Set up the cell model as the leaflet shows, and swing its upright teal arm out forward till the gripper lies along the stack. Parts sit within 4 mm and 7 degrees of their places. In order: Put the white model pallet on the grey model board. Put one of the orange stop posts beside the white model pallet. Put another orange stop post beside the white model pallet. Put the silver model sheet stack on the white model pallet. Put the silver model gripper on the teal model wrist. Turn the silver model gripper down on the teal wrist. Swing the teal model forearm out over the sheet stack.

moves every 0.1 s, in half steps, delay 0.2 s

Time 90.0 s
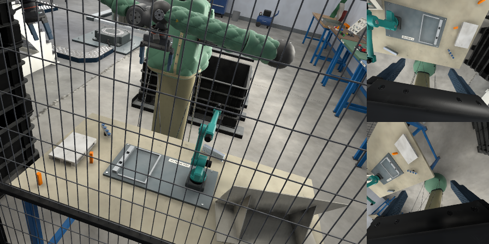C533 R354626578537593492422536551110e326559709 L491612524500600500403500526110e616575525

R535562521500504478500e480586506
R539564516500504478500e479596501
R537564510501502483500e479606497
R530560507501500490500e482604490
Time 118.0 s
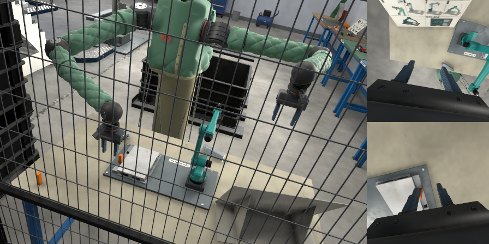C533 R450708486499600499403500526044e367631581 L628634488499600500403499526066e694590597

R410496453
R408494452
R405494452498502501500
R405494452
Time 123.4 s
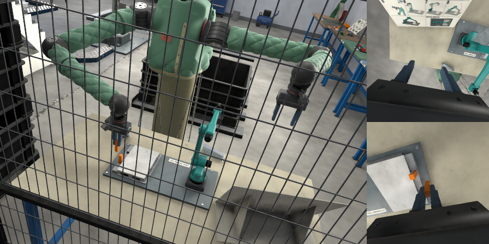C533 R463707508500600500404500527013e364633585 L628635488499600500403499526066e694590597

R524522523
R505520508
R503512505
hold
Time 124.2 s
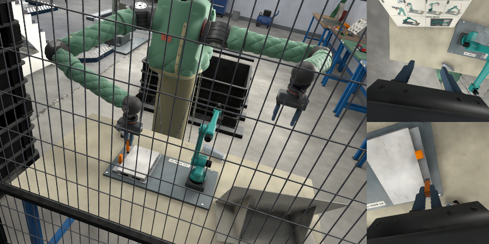C533 R471712514500600501404500526013e367637583 L628635488499600500403499526066e694590597

hold
hold
R498496501
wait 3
R498500504497498499500
R499504503
R499508503
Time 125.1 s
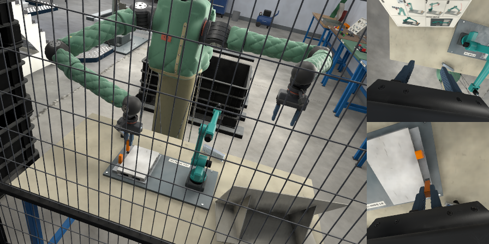C533 R471712514500600500403500526013e366637583 L628635488499600500403499526066e694590597

R498508501
R498510501
R499510503
R499510503
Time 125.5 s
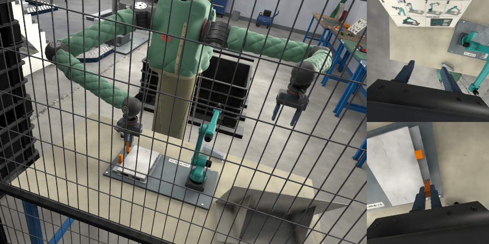C533 R471715514500600500403500526013e367638584 L628635488499600500403499526066e694590597

R499508503
R498508501
R499508503
R499508503
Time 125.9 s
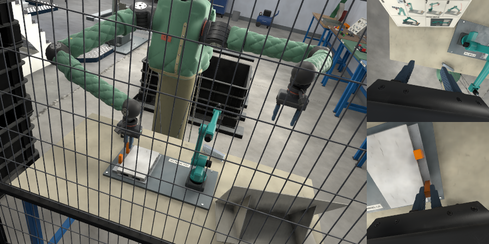C533 R471717514500600500403500526013e367639584 L628635488499600500403499526066e694590597

R499510503
R498508501
hold
hold
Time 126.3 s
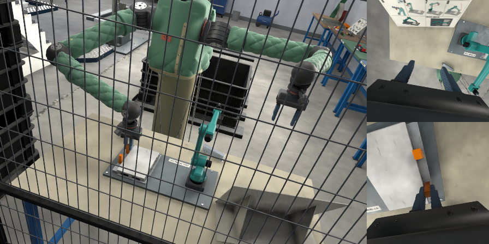C533 R471720514500600500403500525013e368641584 L628635488499600500403499526066e694590597

R498498504
hold
hold
R499498503500498500520
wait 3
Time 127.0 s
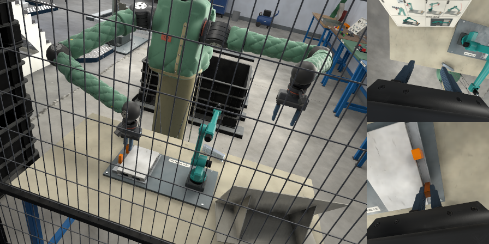C533 R471720514500600500403500525013e367641584 L628635488499600500403499526066e694590597

hold
R499478503
R503452505497500499517e501478490
R526438519493492500500e506474484
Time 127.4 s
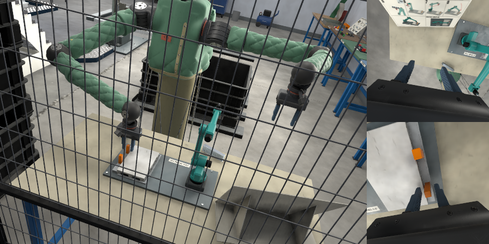C533 R471720514500600500403500525033e367640584 L628635488499600500403499526066e694590597

R555444538488480500500e516480478
R581466555486472500500e529496474
R591484560484470498500e538504471
R595494563484468498500e545516471
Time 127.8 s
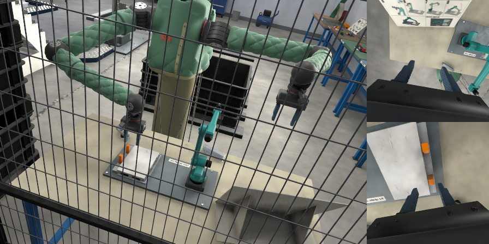C533 R478709519500600494401501516050e369636581 L628635488499600500403499526066e694591597

R594496561483468499500e550516468
R595498563483468499500e557516466
R597496559483468499500e562514463
R604496554482466497500e571518462
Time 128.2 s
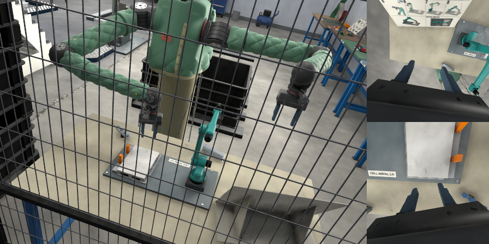C533 R498708531503598482400502493050e377638575 L628635488499600500403499526066e694590597

R607496545483466496500e575518461
R613496535484466494500e579516461
R616496525483466492500e585514462
R617496515483468492500e586512464
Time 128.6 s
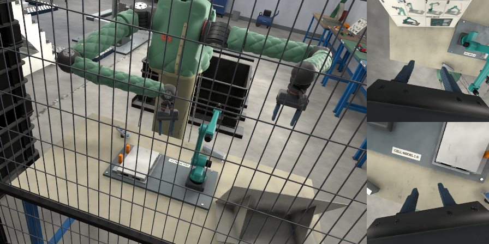C533 R520708541510596472405501469050e392641567 L628634488499600500403499526066e694590597

R618494505485468491500e588510467
R617496496486468490500e584512472
R620494494485466488500e585510474
R621494491485468488500e589508476
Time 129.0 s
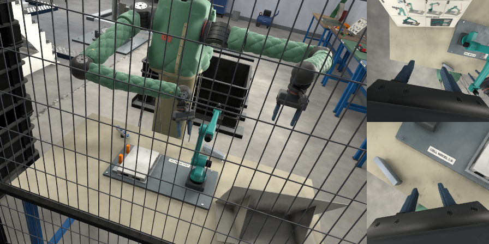C533 R545708543523591466415502448050e409642560 L628635488499600500403499526066e694590596

R621494491485468488500e587508480
R614500493485468488500e583510485
R601510494486468490500e570512491
R574524497488472489500e548518497
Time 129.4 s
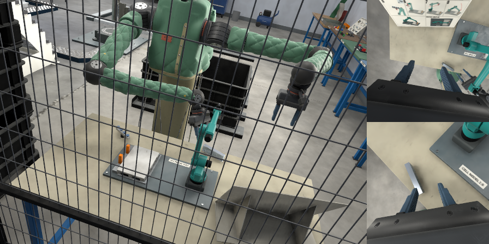C533 R570707541538585464429501429050e426644556 L628635488499600500403499526066e694590596

R539536498491478489500e520524506
R507530500496486493500e503522508
R498512501e502512503
Re507504500
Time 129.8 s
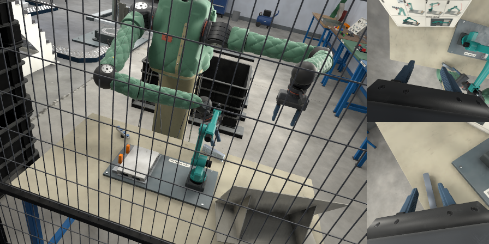C533 R583714540550580466443500418050e431647556 L628635488499600500403499526066e693590596

hold
R498498501
R498510501
R498526501
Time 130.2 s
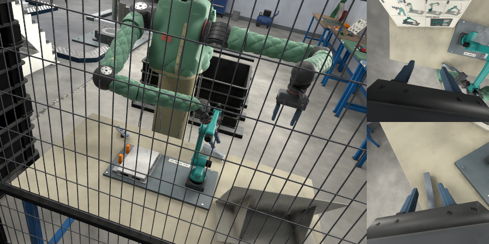C533 R583714540551579466444500417050e431648557 L628634488499600500403499526066e694590596

R499536503
R499540503e513524509
R498540501e514522507
R498536501e513520506
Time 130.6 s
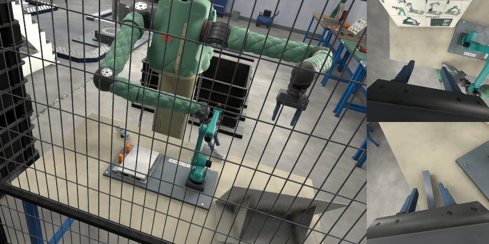C533 R583720539551579466444500417050e432652558 L628635488499600500403499526066e694590596

R499522503e512514504
hold
R499498503500502500500
R498498504500502500460
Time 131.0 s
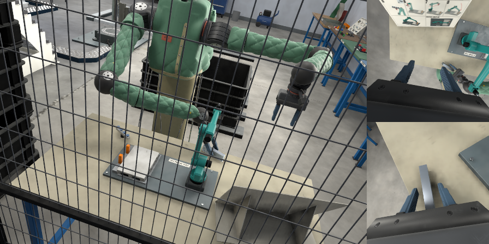C533 R583727539551579466444500417050e432655559 L628635488499600500403499526066e694590596

R498498504500500500460
R498496501500500500460
R498496501498500501475
hold
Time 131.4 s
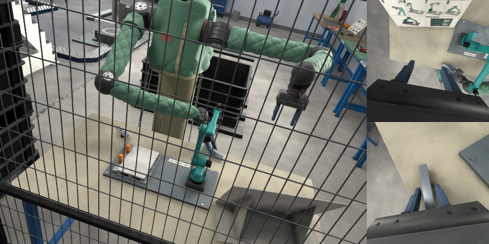C533 R583727540550580466444500417020e432655560 L628635488499600500403499526066e694590596

hold
hold
R499496503
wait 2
R499470503500502500500
R498440501500504500500
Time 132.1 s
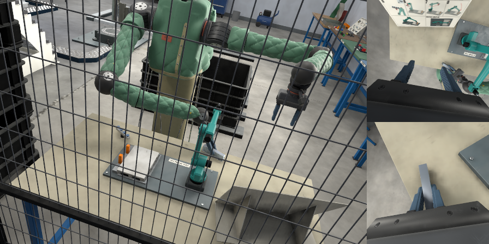C533 R583727539550580465444499417020e433655560 L628635488499600500403499526066e694590596

R496408500500512500500e502464484
R485396503499522498500e500464486
R454410510499530498500e478480495
R419444519500534500500e449502509
